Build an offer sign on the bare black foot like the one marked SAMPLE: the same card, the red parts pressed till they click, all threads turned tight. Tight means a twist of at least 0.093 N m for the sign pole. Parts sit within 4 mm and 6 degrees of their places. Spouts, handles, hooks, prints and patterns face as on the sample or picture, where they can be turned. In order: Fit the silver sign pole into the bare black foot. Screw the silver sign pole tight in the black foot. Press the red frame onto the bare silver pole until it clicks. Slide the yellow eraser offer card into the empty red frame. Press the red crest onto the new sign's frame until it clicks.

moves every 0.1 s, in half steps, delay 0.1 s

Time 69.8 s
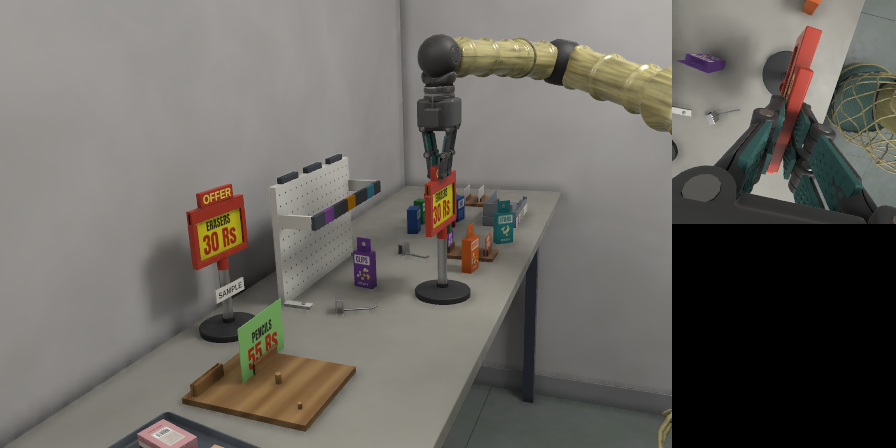C515 R553564582500600500586500450011e643515662

hold
hold
R499496497500502500521
hold
hold
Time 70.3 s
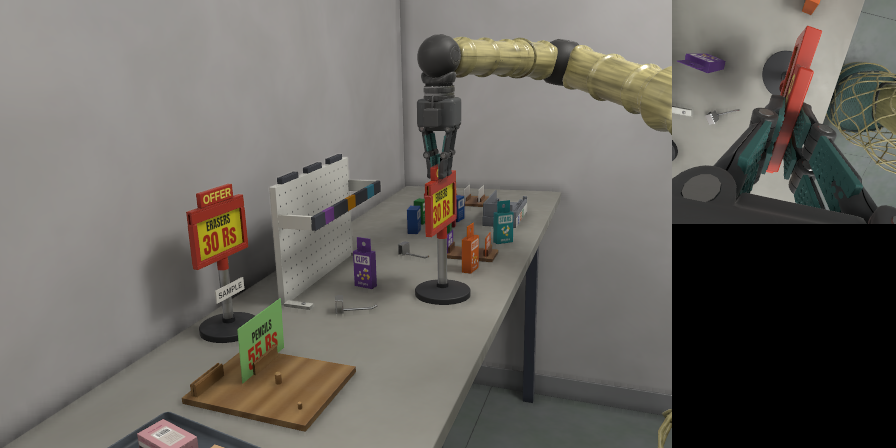C515 R552563582499600500586500449027e643514662

R501500498
R501488498501500498540
R501466498501500498540
R505442498500500500536
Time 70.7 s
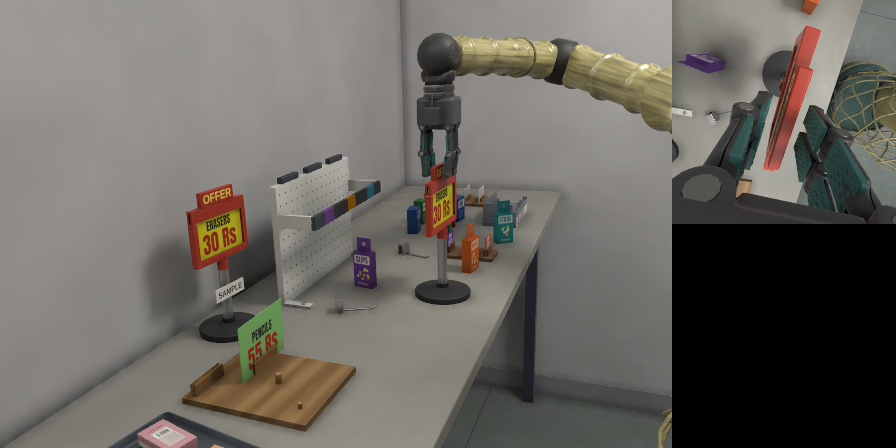C515 R552561582500600500586500449055e642513661

R512424498
R527420498
R545430496e525492503
R553446495
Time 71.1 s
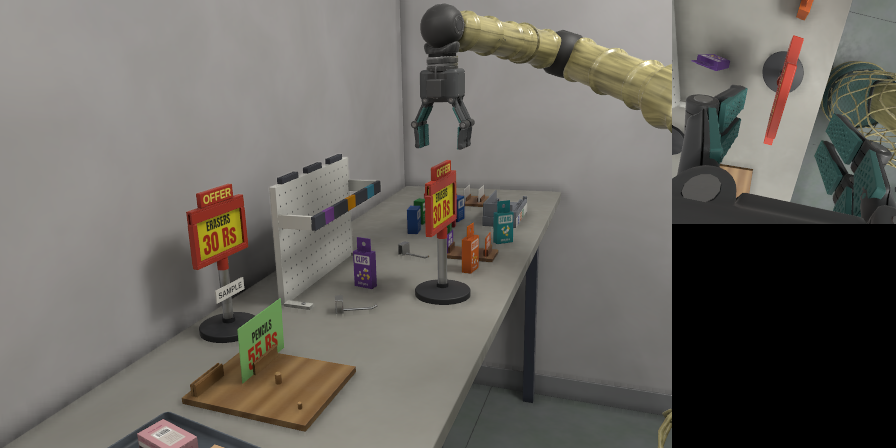C515 R557545582500600500586500449079e646509661

R551464496
R536480497
R517494496
hold
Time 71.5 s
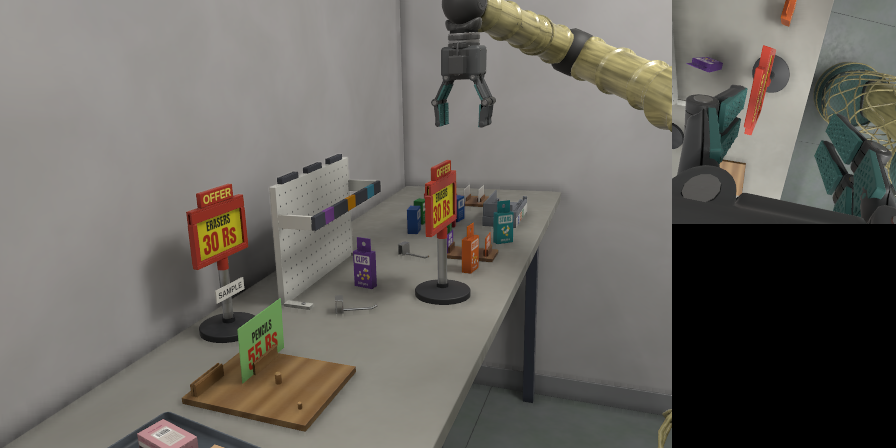C515 R566538582500600500586500449079e651509662

hold
hold
hold
hold
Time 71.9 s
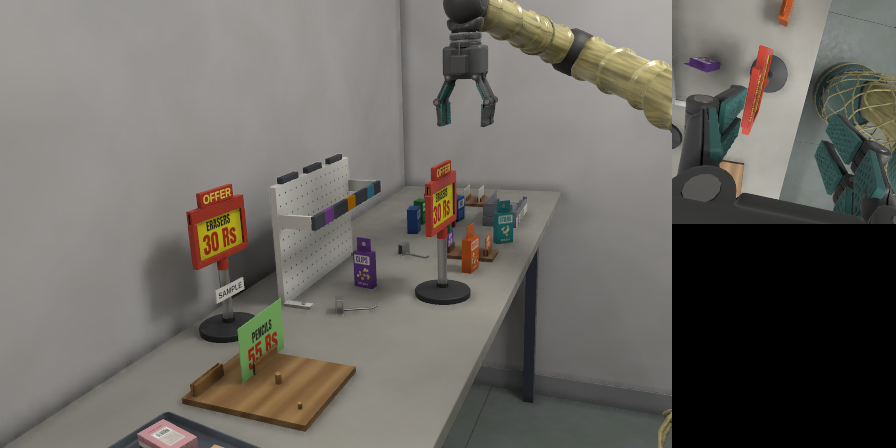C515 R566538582500600500586500449079e651509662

hold
hold
hold
hold
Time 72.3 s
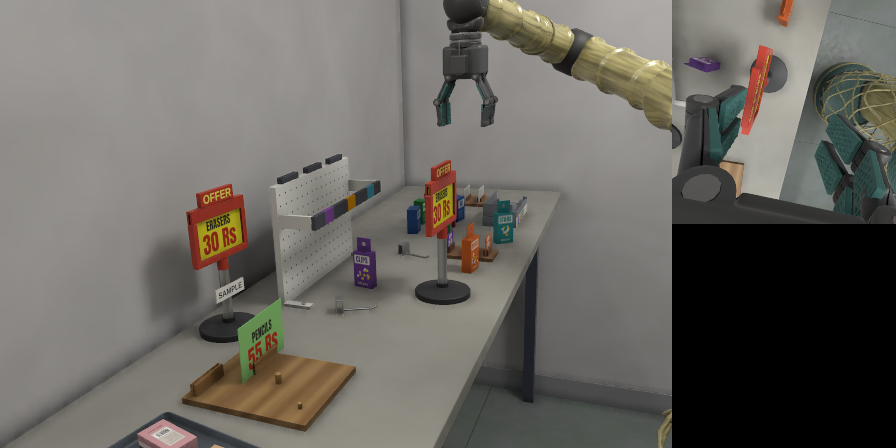C515 R566538582500600500586500449079e651509662

hold
hold
hold
hold
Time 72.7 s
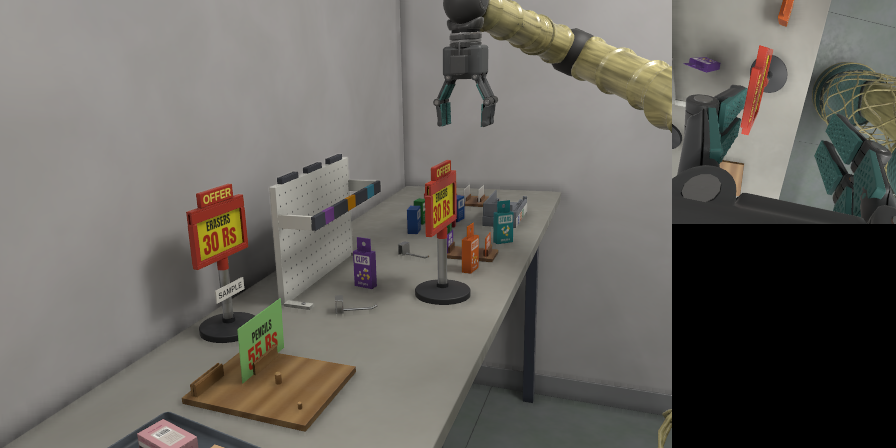C515 R566538582500600500586500449079e651509662

done
